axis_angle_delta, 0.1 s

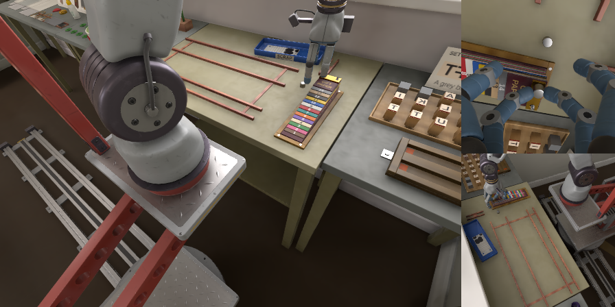R 743 -129 854, 0 0 -100, 97 26 0, 82, tips 18 -49 147, 18 50 147, -18 13 144, -18 -13 145. Base. Camera 175 -313 1225, 43 44 -78, 60 -79 -11

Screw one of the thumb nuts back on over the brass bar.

position: 0.9 0.0 -0.1; rotation: 0.00 0.00 -1.00 28.5; gripper: 8.3; thumb: 0.0 -0.1 0.0; index: 0.0 0.0 0.0; middle: 0.0 -0.7 -0.3; ring: 0.0 0.7 -0.2
base: 0.0 0.0 0.0
